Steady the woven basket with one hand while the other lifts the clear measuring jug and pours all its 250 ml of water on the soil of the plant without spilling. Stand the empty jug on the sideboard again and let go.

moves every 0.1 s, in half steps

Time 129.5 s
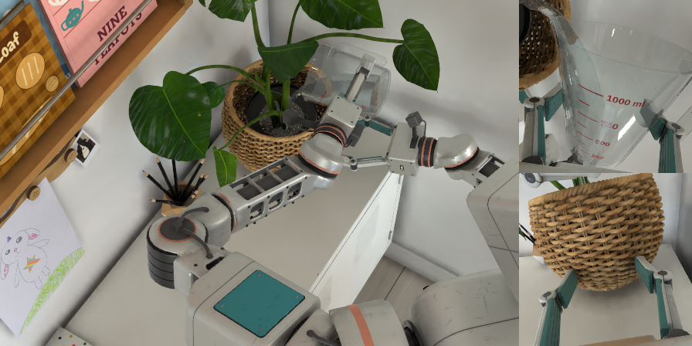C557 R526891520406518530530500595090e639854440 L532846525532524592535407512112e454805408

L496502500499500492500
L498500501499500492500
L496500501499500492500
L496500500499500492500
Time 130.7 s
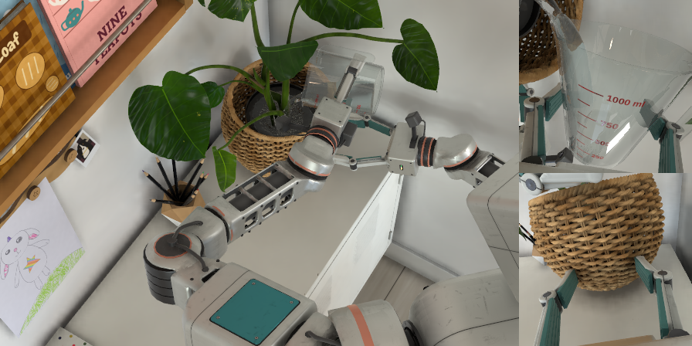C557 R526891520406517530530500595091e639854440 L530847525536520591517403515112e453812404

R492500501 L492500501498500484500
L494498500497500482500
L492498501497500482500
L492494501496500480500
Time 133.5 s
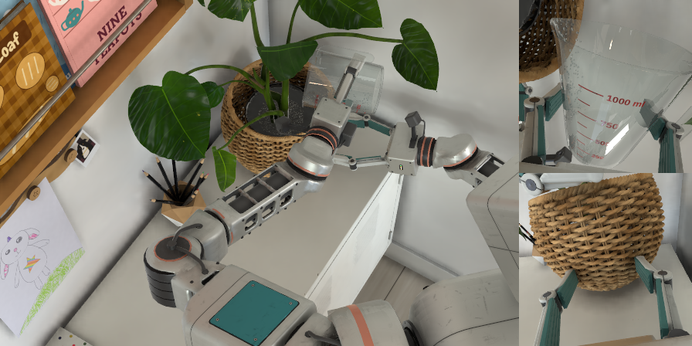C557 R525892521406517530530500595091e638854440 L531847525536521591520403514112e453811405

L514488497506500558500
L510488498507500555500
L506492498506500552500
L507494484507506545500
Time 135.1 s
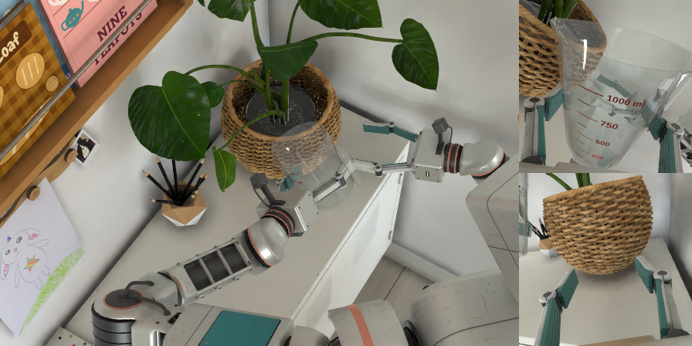C557 R539891516406518530530500595090e656860436 L513869484546531583582449474112e436805375

L416580441521508537500e489524435
L414580442525510540500e492518447
L412578443527512541500e494512459
L414576442527516541500
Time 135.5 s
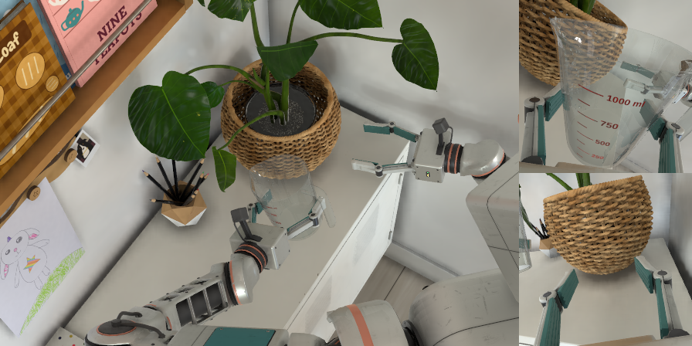C557 R539891516406518530530500595090e656861436 L498882475543530585589473464112e435809365

L421570448526520539500
L432564460522518532500
L448560471516514524500
L469558482510508515500
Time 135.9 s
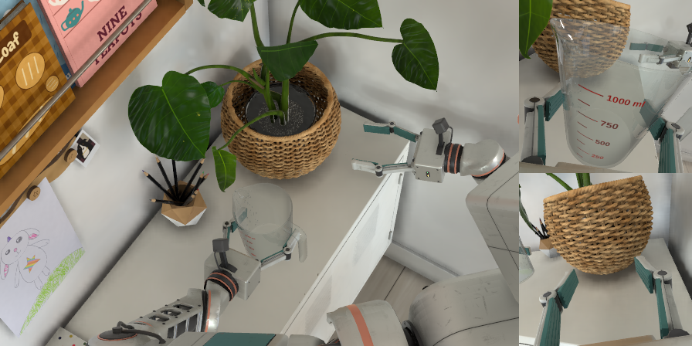C557 R539891516406518530530500595090e656861436 L486894467546527585588496453112e435811363

L487554490
L498542494
L499530498500500500500
L500516500
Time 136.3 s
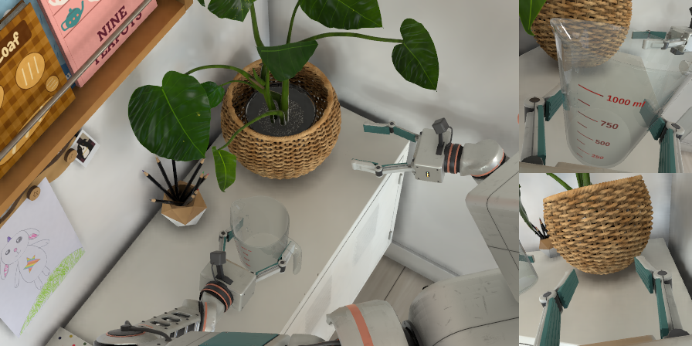C557 R539891516406518530530500595090e656861436 L484901466547526584587500452112e436815366

hold
hold
hold
hold
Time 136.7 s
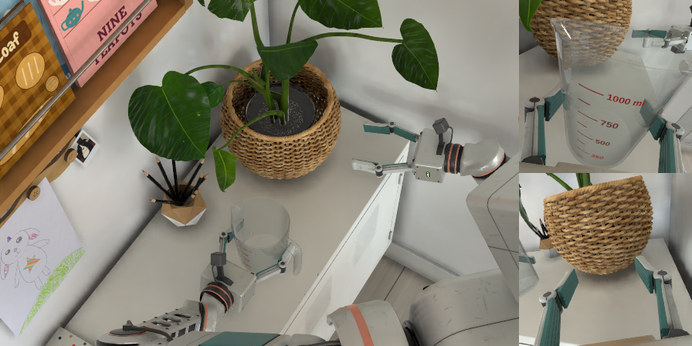C557 R539891516406517530530500595090e656861436 L484902466547526584587500451112e437816366

L500504500497500499523
L500506500
L499506498497502499500
L494496490500502500500
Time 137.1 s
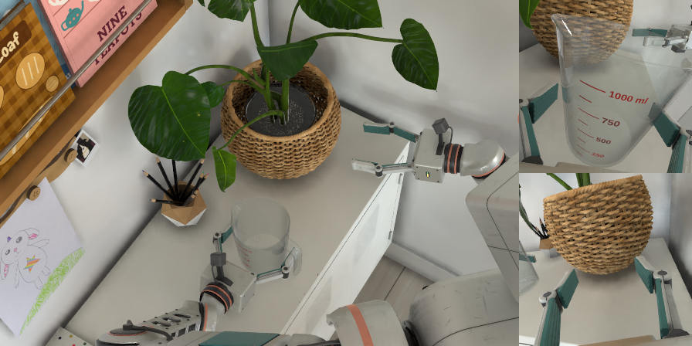C557 R539892516406517530530500595090e656861436 L484903466547526584587500451135e437816366

L485488474
L472480451
L459472430
L449460411
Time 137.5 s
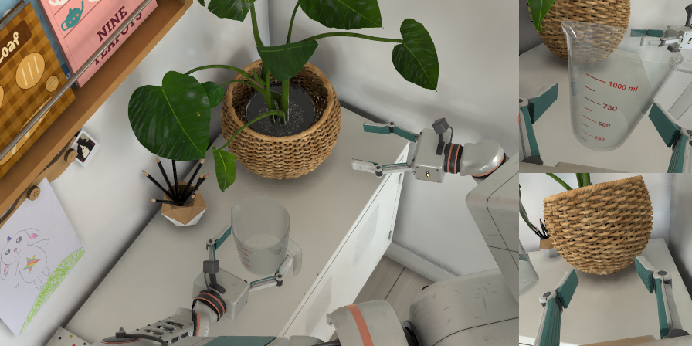C557 R539891516406517530530500595090e656861436 L481900459547527584587500451135e435812360

L443446400
L443438400
L450438408
L466456438
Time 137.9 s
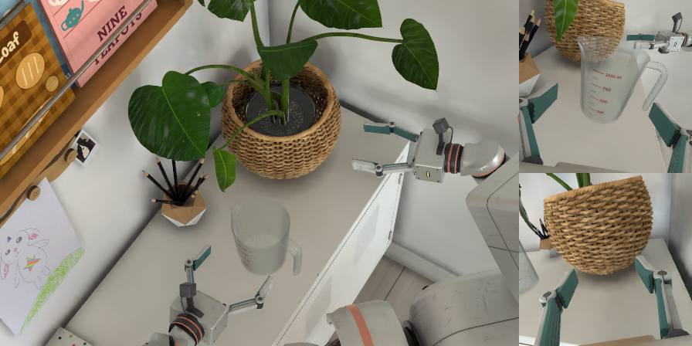C557 R539891516406517530530500595090e656861436 L471891443547527584587500451135e432801344

hold
hold
hold
hold
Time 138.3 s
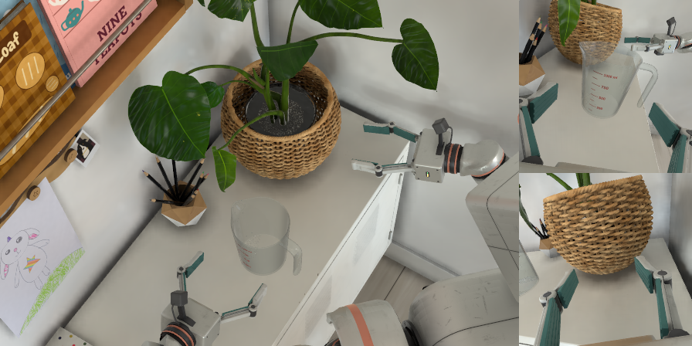C557 R539891516406517530530500595090e656861436 L469888439548527584587500451135e432799340

L500498500
hold
hold
hold
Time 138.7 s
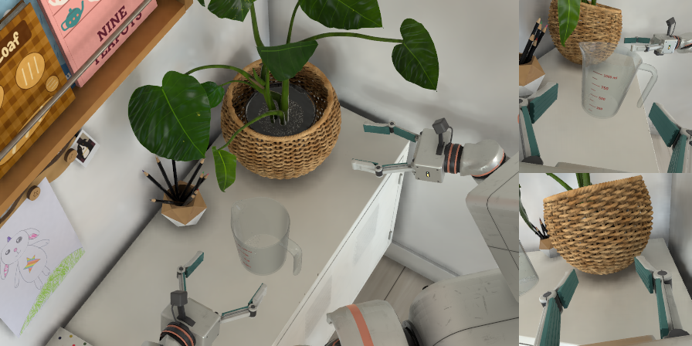C557 R539891516406517530530500595090e656861436 L469888439548526584587500451135e432799340

hold
hold
hold
hold
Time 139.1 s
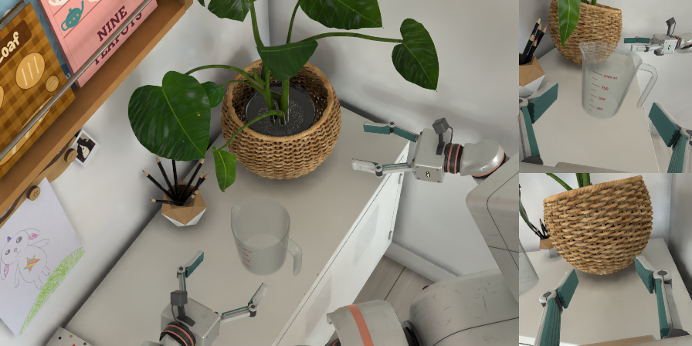C557 R539891516406517530530500595090e656861436 L469888439548526584587500451135e432799340

hold
hold
hold
hold
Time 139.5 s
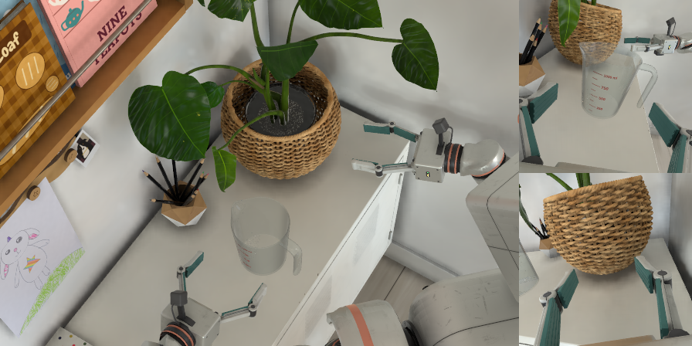C557 R539891516406517530530500595090e656861436 L469888439548526584587500451135e432799340

hold
hold
hold
hold
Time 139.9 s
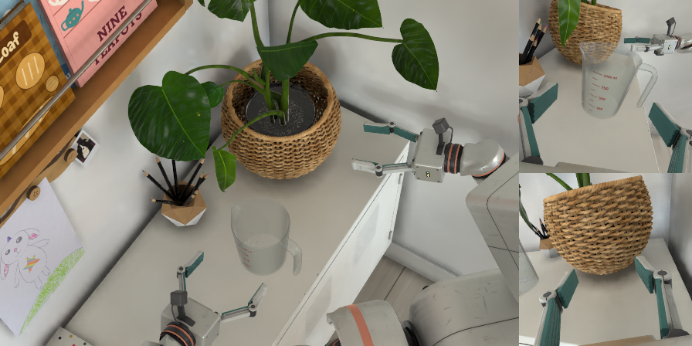C557 R539891516406517530530500595090e656861436 L469888439548526584587500451135e432799340

done
